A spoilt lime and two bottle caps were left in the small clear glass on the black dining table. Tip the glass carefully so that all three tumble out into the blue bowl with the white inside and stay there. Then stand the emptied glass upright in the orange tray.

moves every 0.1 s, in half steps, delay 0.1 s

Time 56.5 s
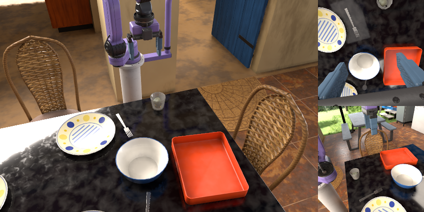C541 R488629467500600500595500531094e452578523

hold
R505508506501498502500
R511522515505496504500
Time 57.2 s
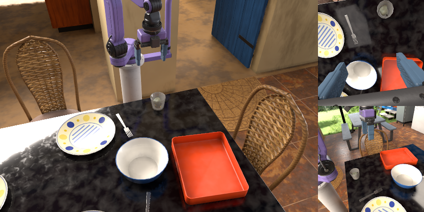C541 R494640474493599507592504538094e454578522

R535578548518484514500
R537580550518482514500
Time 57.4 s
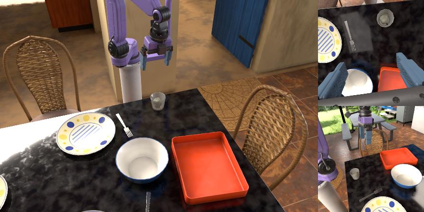C541 R498649479487598513590506544094e458578519

R534580550519480516500
R530580548520480517500
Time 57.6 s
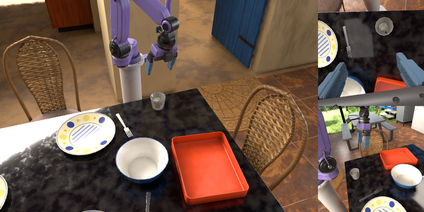C541 R502658485480596519586508551094e464578516

R529580546520480517500
R526578543522480516500
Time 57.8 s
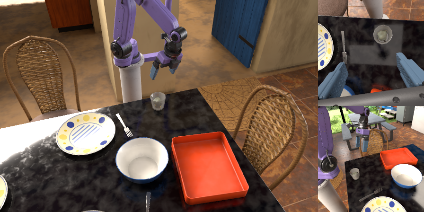C541 R505667490471593524581510558094e472580512

R522574541523480518500
R519570536521480519500
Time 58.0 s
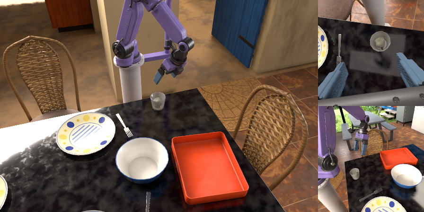C541 R508676494463588530575510565094e482583508

R515566531520480517500
R510562527522480516500
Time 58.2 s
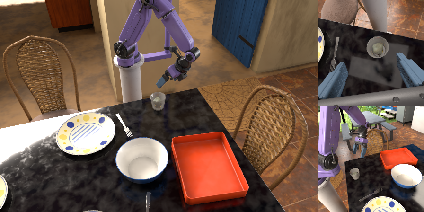C541 R510683498454582533569510572094e492587504

R505558524523478518500
R503554520521478519500
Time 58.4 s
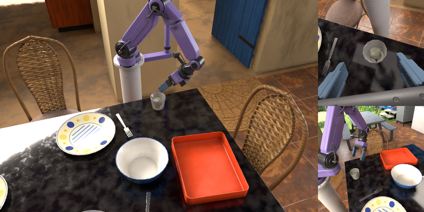C541 R510690501446576536562507578094e502593502

R497548517520480517500
R494542512519482516500
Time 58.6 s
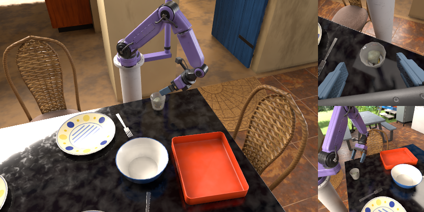C541 R511696503437568537555505583094e511600500

R495534506517484513500
R495524504511488509500e524538495
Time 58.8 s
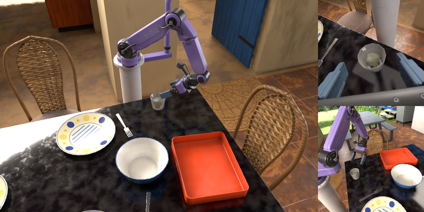C541 R510700505431561538549502587094e517606498

R497512502506494505500
R498504501
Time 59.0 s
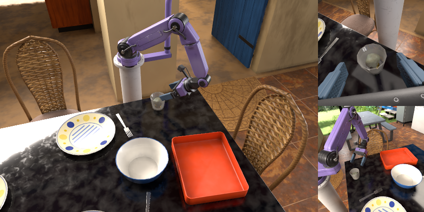C541 R509703505427558537546500589094e520610498

hold
R500500500500500500500
hold
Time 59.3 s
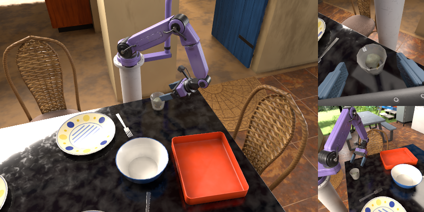C541 R509703505427557537546500589094e521611498

R497506500
R492516503
R485534506
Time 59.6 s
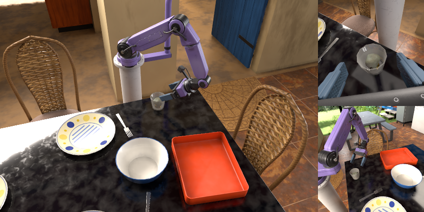C541 R509703505427557537545500589094e521612497

R477552509
R471560514
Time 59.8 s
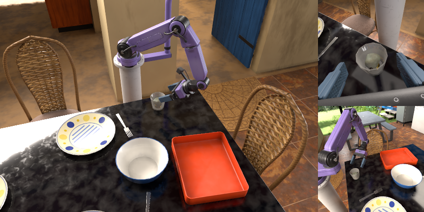C541 R507707506427557537546500589094e522614497

R466560518
R466552518
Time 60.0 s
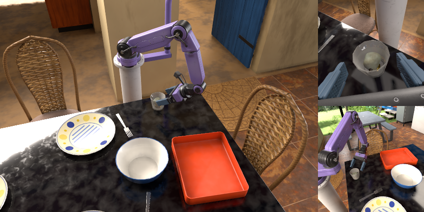C541 R504713507427557537545500589094e524618496

R467542516
R474530512
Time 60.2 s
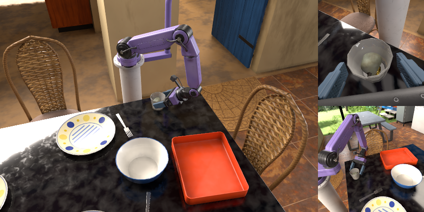C541 R500719509427557537545500589094e525622495

R483518507499500498460
R492508503500500500460
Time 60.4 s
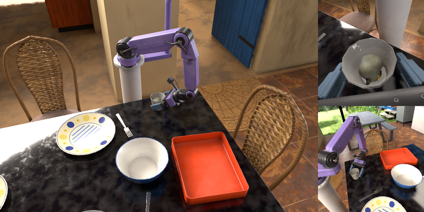C541 R497723511427557537546500589094e526625495

R497502502500500500460
hold
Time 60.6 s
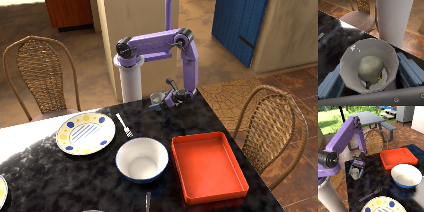C541 R496724511427557537546500589094e526625495

R500500500
hold
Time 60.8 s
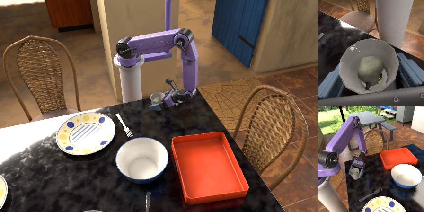C541 R496724511427557537546500589094e526625495

hold
R500500500500500500460
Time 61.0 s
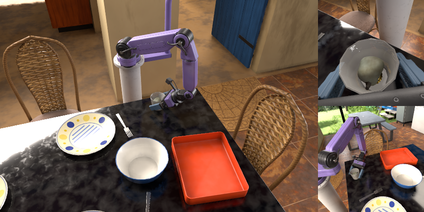C541 R496724511427557537546500589077e526625495

R500500500500500500490
R500500500500500500490
R500500500500500500490
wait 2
R499488498
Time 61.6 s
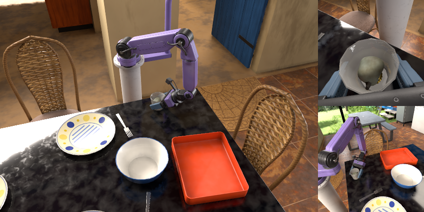C541 R496724511427557537546500589077e526625495

R500470497
R501448484500496497500
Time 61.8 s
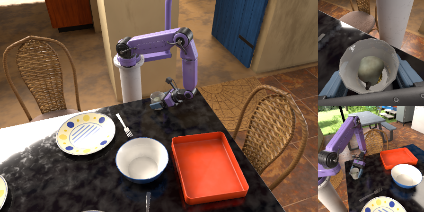C541 R496722511427558537546500589077e525624495

R502426466501492494500
R506422446500486490500
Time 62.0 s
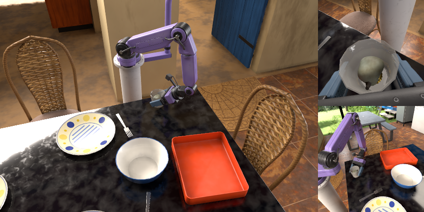C541 R496716509428559536544499590077e523619496

R506430426501478484500
R508444415502474479500
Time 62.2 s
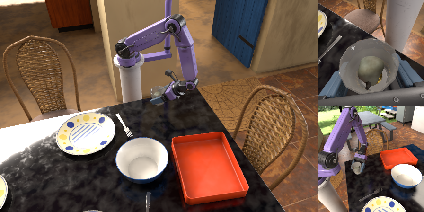C541 R497705499429564530535496594077e514607495

R508458410501472477500
R508468405501470477500
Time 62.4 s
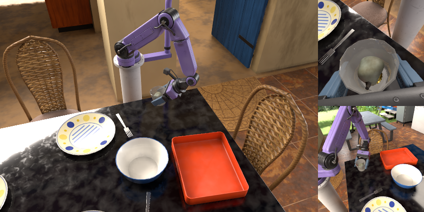C541 R498701492432569525528493596077e510604495

R511476403501470477500
R511484403501470474500
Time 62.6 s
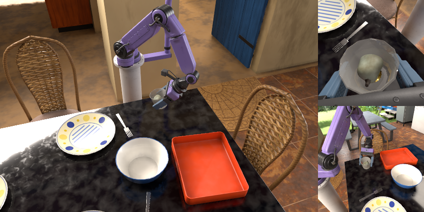C541 R498698482436575517516491598077e505601494

R512488405501470474500
R510492406500472476500e461500481
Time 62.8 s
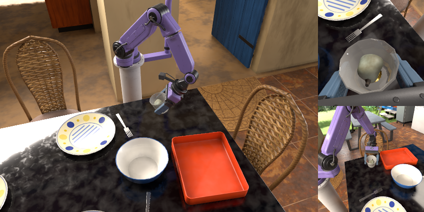C541 R500697471442581511504489599077e500599492

R513496406500472476500
R513498409500470476500
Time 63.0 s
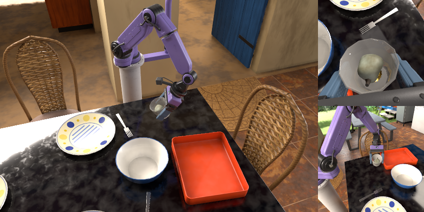C541 R501696460448586505492490599077e496599490

R512500412500470476500
R513504416501470474500
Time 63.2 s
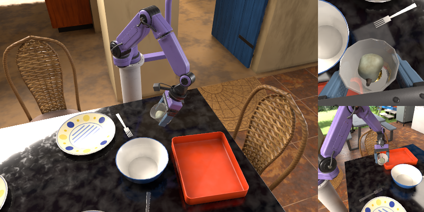C541 R502696450456590500480491597077e493599487

R513506419501472474500
R512506425501472477500
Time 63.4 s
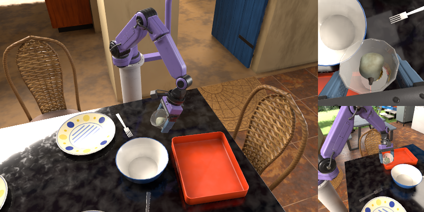C541 R504696439468595495466493594077e489600483

R514508431501472477500
R512508445500476480500
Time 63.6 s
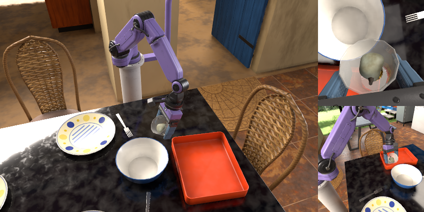C541 R505697433474596493458495590077e487601481

R507504458499484486500
R505502476500490490500
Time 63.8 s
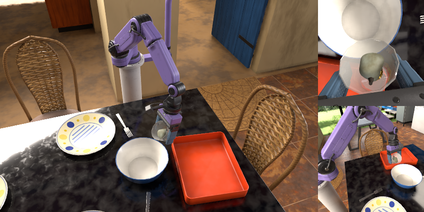C541 R506698427482598491450498587077e485603478

hold
hold
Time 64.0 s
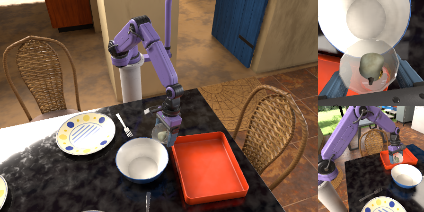C541 R506698425485598491447500585077e484604477

hold
hold
R500502500504500495500
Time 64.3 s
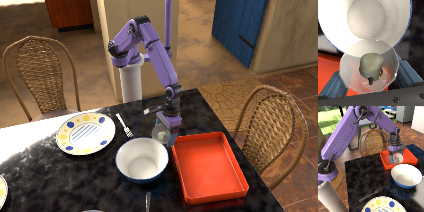C541 R506698425485598491448500585077e484604477

R499502498506500488500
R496504498511500482500
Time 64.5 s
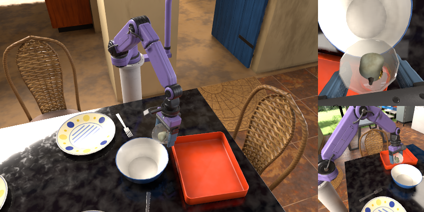C541 R506699425488599493447500585077e484604477

R496506498517500475500
R493508498519500471500
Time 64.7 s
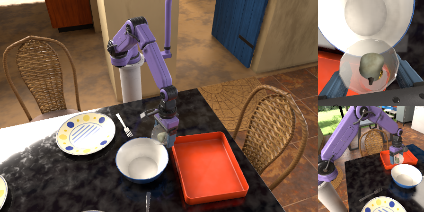C541 R506699425496600498447500585077e481604475

R495508496518500470500
R495506496518500470500
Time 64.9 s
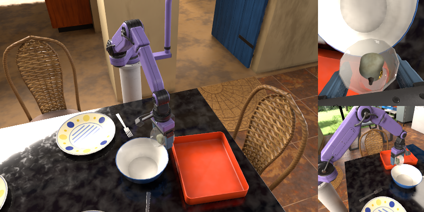C541 R505700425507600505447500585077e478605473

R492506496519500469500
R491504494519500469500
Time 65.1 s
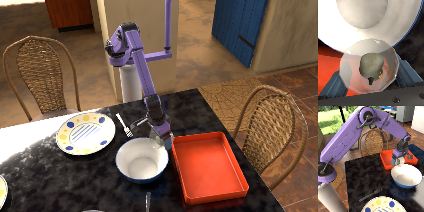C541 R504701424519598512447500585077e474607470

R490502493519500471500
R491502494517500473500
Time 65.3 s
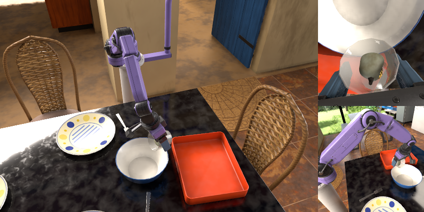C541 R503701424530594519447500585077e470610467

R491502494516500474500
R491502494514502475500
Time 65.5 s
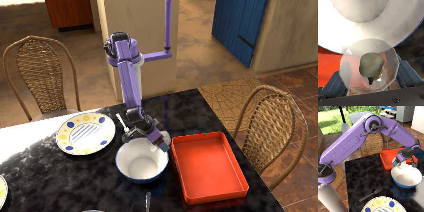C541 R502702423539589525447500585077e466614464

R491502494515500477500
R490500493517500475500
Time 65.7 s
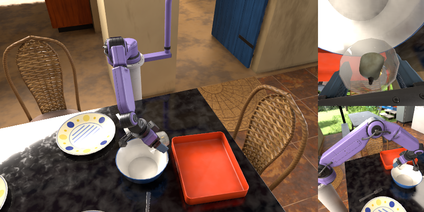C541 R501702422548583529448500585077e463617462

R491496494517500475500
R489492495514500475500
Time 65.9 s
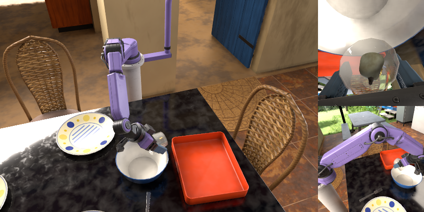C541 R500702422555576534447500585077e460622459

R488486494514500475500
R487480492515500477500
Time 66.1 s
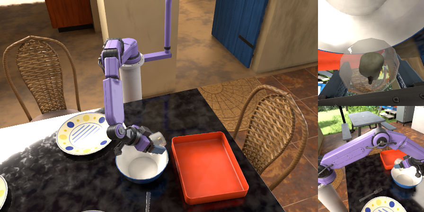C541 R499701421562568538447500585077e458626457

R490478493515500477500
R490478493517500475500
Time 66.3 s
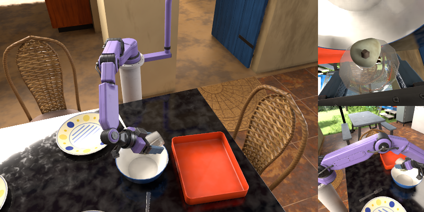C541 R498698420568560542447500585077e455630455

R490480493515500477500
R491484494511500482500
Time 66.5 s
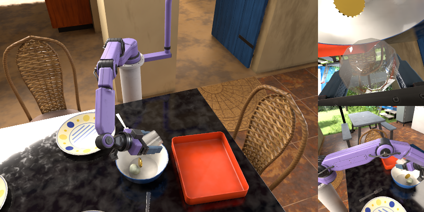C541 R496696419573551545447500585077e453635454

R495490496508500487500
R496494498
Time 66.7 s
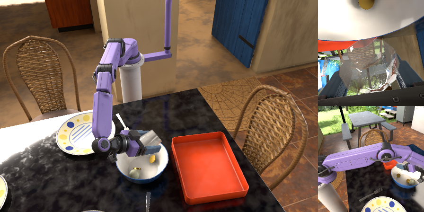C541 R496695419576544547447500585077e451639453

R499498498502500499500
hold
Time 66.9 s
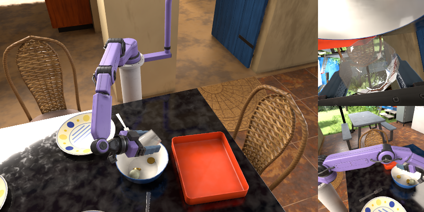C541 R495694419577543548447500585077e451641452

R500500500
hold
R503500500495500504500
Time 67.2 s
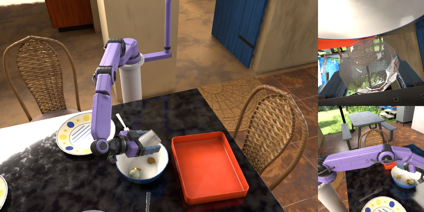C541 R495694419577543548447500585077e451641452

R504502499488498511500
R510502497481496519500
